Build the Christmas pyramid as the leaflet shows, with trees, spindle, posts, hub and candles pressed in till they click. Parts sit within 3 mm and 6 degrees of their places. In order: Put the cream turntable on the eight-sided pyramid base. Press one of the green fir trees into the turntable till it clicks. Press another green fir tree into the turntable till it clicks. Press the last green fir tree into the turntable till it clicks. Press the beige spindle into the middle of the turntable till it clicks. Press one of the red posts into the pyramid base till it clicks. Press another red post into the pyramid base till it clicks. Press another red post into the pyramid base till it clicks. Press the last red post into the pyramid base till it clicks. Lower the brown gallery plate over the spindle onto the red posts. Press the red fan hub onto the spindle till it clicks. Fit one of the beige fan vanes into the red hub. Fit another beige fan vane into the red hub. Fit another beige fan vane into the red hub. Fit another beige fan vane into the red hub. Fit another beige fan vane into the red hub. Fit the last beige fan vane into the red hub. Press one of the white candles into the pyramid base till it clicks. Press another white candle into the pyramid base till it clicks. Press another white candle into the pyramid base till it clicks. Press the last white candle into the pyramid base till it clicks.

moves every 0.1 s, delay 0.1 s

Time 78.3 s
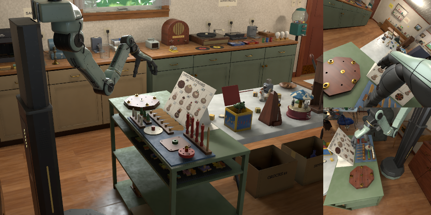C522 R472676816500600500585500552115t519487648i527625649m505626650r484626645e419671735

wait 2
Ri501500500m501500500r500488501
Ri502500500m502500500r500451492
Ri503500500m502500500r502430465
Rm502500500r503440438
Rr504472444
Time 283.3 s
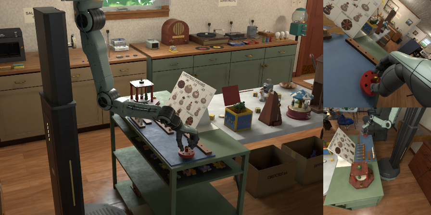C522 R536729663506600504586493551033t520530649i530582650m508582650r487548580e434670682

hold
Rt500502500i500499500m500499500
Rt500505500i500496500m500496500
hold
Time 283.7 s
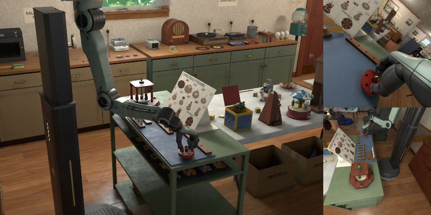C522 R537730663506600503586493551032t520530649i530582650m508582650r487548580e434670682

Rt500505500i500496500m500496500
Rt500504500i500496500m500496500
Rt500504500i500496500m500496500
Rt500504500i500496500m500496500
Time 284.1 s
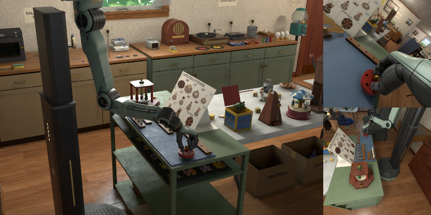C522 R536730663506600503586493551022t520535649i530576650m508576650r487548580e434670682

Rt500505500i500496500m500495500
Rt500505500i500496500
Rt500505500i500496500m500495500
Rt500506500i500496500m500495500
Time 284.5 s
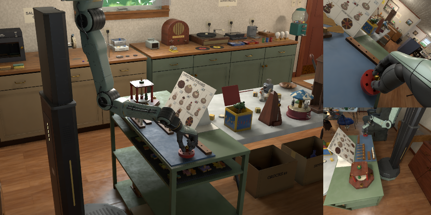C522 R536730663506600503586493551013t520539649i530572650m508571650r487548580e434670682

Rt500500499i501500500m500495500
Rt500505498i500499499m500499499
Rt501511496i499496498m500497497r500500497
Rt501514496i499494498m500497497r500500496
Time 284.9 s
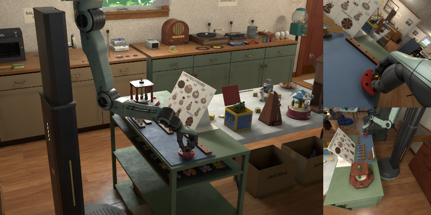C522 R537730663506600503586493551010t520540649i531571650m508568650r487548580e434670682

Rm500496498
Rt501511497r500500496
R500497500m500495498
R500493500i498494498r500500497
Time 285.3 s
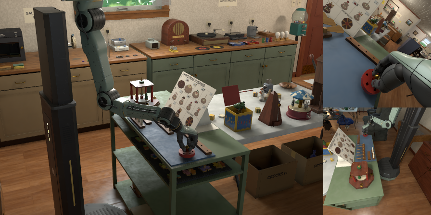C522 R536730663506600503586493551008t520542648i531570650m508569649r487548576e434670682

R500487500t501511497r500501497
R500484500t501512497i498493498r500501497
R500486500t501513496r500501497
R500490500t501514495i499492497m499494497r500501497
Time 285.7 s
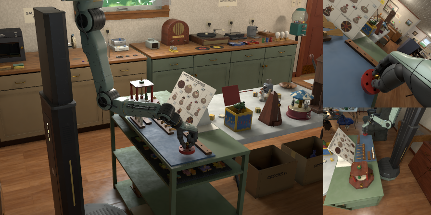C522 R536725663506600503586493551008t520542648i531571650m508569649r487549571e434671682

R500495500t501515495i499491497m499493497
Rr500501498
Rr500502498
hold
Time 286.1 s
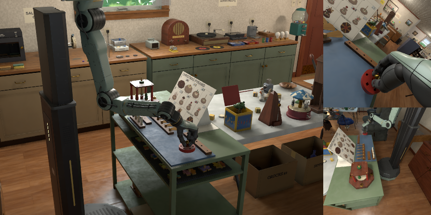C522 R536723663506600503586493551007t520543648i531570650m507567649r487551568e434671682

R500499501
R499497505
R497495511
R494493523500499500500
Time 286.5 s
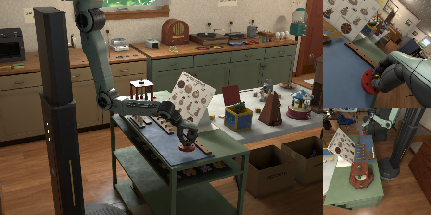C522 R536722665506600503586493551006t520543648i532570650m507567649r487552567e434671682

R491491535
R488490545500499500500
R487488549500499500500
R487488550
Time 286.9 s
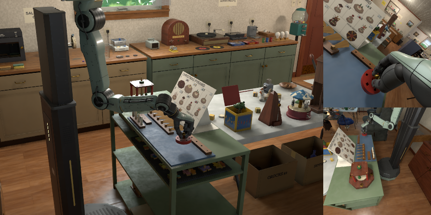C522 R532718681506600503585494552006t520543648i532570650m507567649r486552567e426672688

R487488550501499500500i497491497m500496498
R487488550501498500500
R487487550
R487487550501499500500
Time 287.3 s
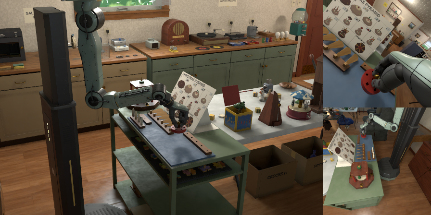C522 R525713703506600503584494554007t520543648i530571650m507567649r487552567e417673692

R487487551501498501500
R487487550
R487487549501498500500
R486487550
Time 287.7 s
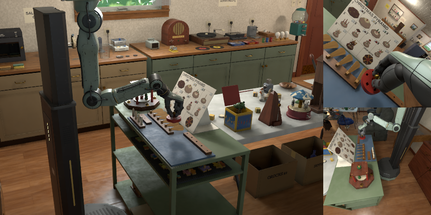C522 R519707725505600503583494555007t520543648i530571650m507567649r487552567e412673692

R486487550
R486486549501498501500
R485485549
R484485549
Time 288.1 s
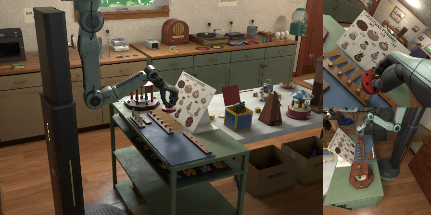C522 R512701747504600503582495557007t520543648i530571650m507567649r487552567e413673691

R483485548502499500500
R482486547502498501500
R481486548
R480486548
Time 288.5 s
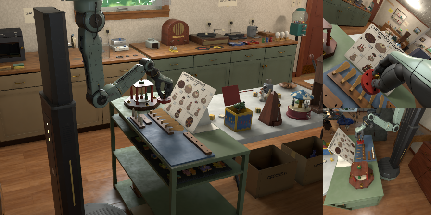C522 R504695768504600504581494558007t520543648i530571650m507567649r487552567e418673694

R479487547
R478488547
R477488547i498489496
R478488547501500500500
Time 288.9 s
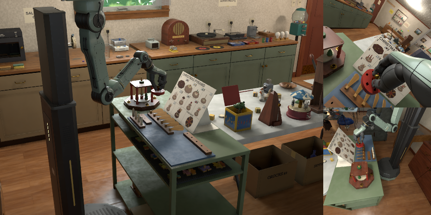C522 R494689789504600504581494558007t520543648i530571650m507567649r486552567e423672702

R478490547
R478490548
R479490548501500501500
R479490548
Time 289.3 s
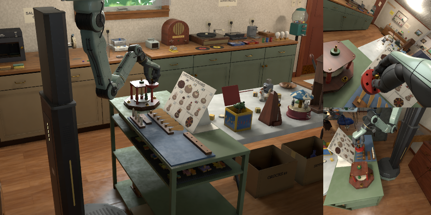C522 R484685810504600505581494558007t520543648i530571650m507567649r486552567e427670715

R479490548
R479490548501500500500
R479490548501501500500
R479491547
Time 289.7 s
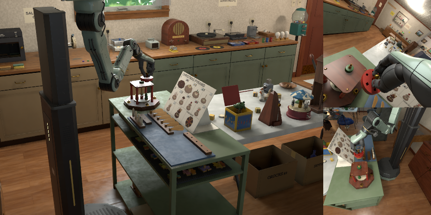C522 R475681831503600505582494557007t520543648i530571650m507567649r487552567e428664731

R481492545
R484493539
R488495530t500514495m501497499
R493500516
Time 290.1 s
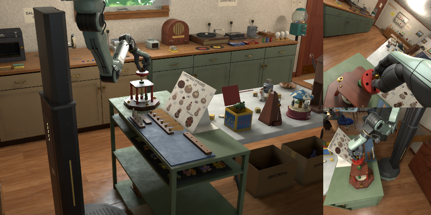C522 R466678850503600505582494557007t520543648i530571650m507567649r487552567e427656747

R498504505
R500503501
hold
hold
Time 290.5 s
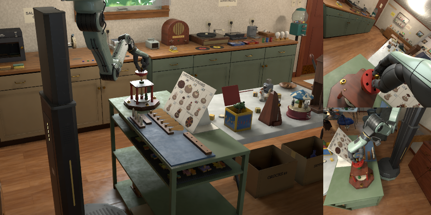C522 R465679853503600505582494557007t520543648i531570650m508568649r487552567e426654750

hold
hold
R500500499500501499500
R500502498501502498500
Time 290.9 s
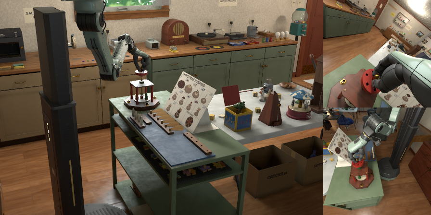C522 R465679853504600506582494557007t520543648i531570650m508568649r487552567e426655750

R499504498501502499500
R499505499
R500505500
R500506500
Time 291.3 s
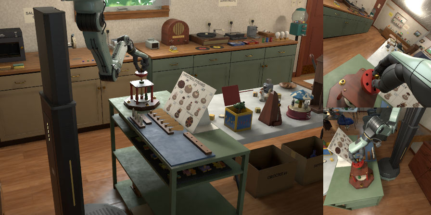C522 R465681852505600506583492555007t520543648i531570650m508568649r487552567e425655749

R500506500
R500506500
R500504500
hold
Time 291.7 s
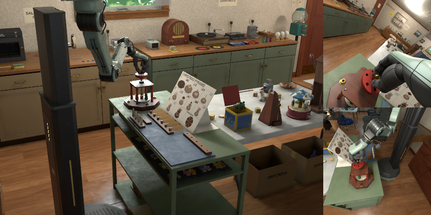C522 R465683852505600506583492555007t520543648i531570650m508568649r487552567e425656748

hold
R500501499t501519493i498486494m500493497r500499501
R500503499t502524491i497484494m499491496
R499504500t502525491
R499507500
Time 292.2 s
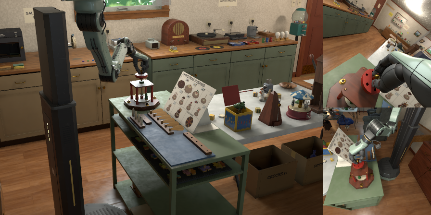C522 R465684852505600507583492555006t519543648i531570649m508567649r487551568e425656748

R499509499
R499511499i497483493
R499514499
R500516499
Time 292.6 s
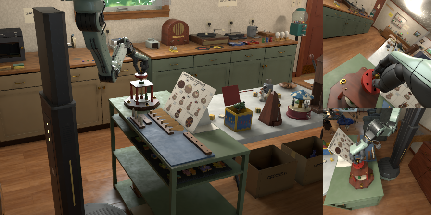C522 R465684852505600507583492555005t519544648i531570650m507567649r487551568e425656747

R499517499t503525490i498487495m500490495
R499519499498501500500
R502501502499500500500
hold
